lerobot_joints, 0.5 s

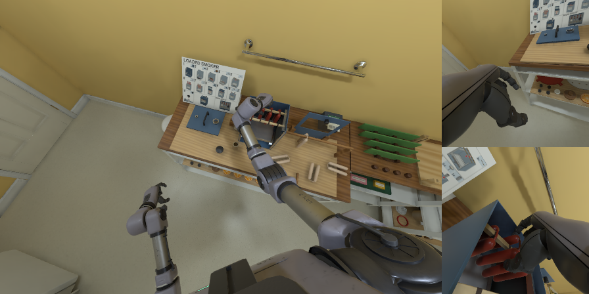R joints 29 1 60 -55 -69 49, 607 -415 248, -10 -47 -88, 71 -65 27, 33, tips 15 13 125, 23 78 126, 5 44 65, -12 42 58, -28 39 53. L joints -22 1 114 11 -54 10, 362 237 126, 2 -27 -96, -99 -13 1, 36, tips 15 -11 124, 24 -81 126, 5 -43 74, -11 -40 66, -27 -38 59. Torso joints 708. Base. Camera 213 -19 935, 34 -12 -93, -33 -94 0
{"right_j1.pos": 28.9, "right_j2.pos": 0.6, "right_j3.pos": 59.7, "right_j4.pos": -54.7, "right_j5.pos": -68.6, "right_j6.pos": 48.7, "right_grip.pos": 35, "right_thumb_x.pos": 14.6, "right_thumb_y.pos": 12.8, "right_thumb_z.pos": 124.5, "right_index_x.pos": 23.3, "right_index_y.pos": 77.6, "right_index_z.pos": 125.6, "right_middle_x.pos": 5.0, "right_middle_y.pos": 44.3, "right_middle_z.pos": 65.0, "right_ring_x.pos": -11.7, "right_ring_y.pos": 42.1, "right_ring_z.pos": 57.5, "right_little_x.pos": -27.6, "right_little_y.pos": 39.5, "right_little_z.pos": 52.5, "left_j1.pos": -21.6, "left_j2.pos": 1.4, "left_j3.pos": 113.9, "left_j4.pos": 10.7, "left_j5.pos": -54.3, "left_j6.pos": 10.4, "left_grip.pos": 38, "left_thumb_x.pos": 14.6, "left_thumb_y.pos": -11.0, "left_thumb_z.pos": 124.3, "left_index_x.pos": 23.6, "left_index_y.pos": -81.3, "left_index_z.pos": 125.5, "left_middle_x.pos": 5.0, "left_middle_y.pos": -43.1, "left_middle_z.pos": 74.3, "left_ring_x.pos": -11.3, "left_ring_y.pos": -39.8, "left_ring_z.pos": 66.1, "left_little_x.pos": -27.1, "left_little_y.pos": -37.8, "left_little_z.pos": 59.2, "t1.pos": 707.6, "forward.pos": 0.0, "left.pos": 0.0, "turn_left.pos": 0.0}

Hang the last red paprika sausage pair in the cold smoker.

{"right_j1.pos": 29.2, "right_j2.pos": 1.0, "right_j3.pos": 55.0, "right_j4.pos": -55.9, "right_j5.pos": -65.7, "right_j6.pos": 52.6, "right_grip.pos": 19, "right_thumb_x.pos": 15.7, "right_thumb_y.pos": 21.1, "right_thumb_z.pos": 124.1, "right_index_x.pos": 22.3, "right_index_y.pos": 70.5, "right_index_z.pos": 124.7, "right_middle_x.pos": 5.0, "right_middle_y.pos": 44.1, "right_middle_z.pos": 64.9, "right_ring_x.pos": -11.5, "right_ring_y.pos": 42.2, "right_ring_z.pos": 58.1, "right_little_x.pos": -27.3, "right_little_y.pos": 39.5, "right_little_z.pos": 52.9, "left_j1.pos": -21.5, "left_j2.pos": 1.4, "left_j3.pos": 113.8, "left_j4.pos": 10.7, "left_j5.pos": -54.3, "left_j6.pos": 10.4, "left_grip.pos": 38, "left_thumb_x.pos": 14.6, "left_thumb_y.pos": -10.3, "left_thumb_z.pos": 124.3, "left_index_x.pos": 23.2, "left_index_y.pos": -80.9, "left_index_z.pos": 125.5, "left_middle_x.pos": 5.0, "left_middle_y.pos": -43.1, "left_middle_z.pos": 73.6, "left_ring_x.pos": -11.4, "left_ring_y.pos": -39.7, "left_ring_z.pos": 65.4, "left_little_x.pos": -27.3, "left_little_y.pos": -37.8, "left_little_z.pos": 59.0, "t1.pos": 707.7, "forward.pos": 0.1, "left.pos": -0.1, "turn_left.pos": 0.0}
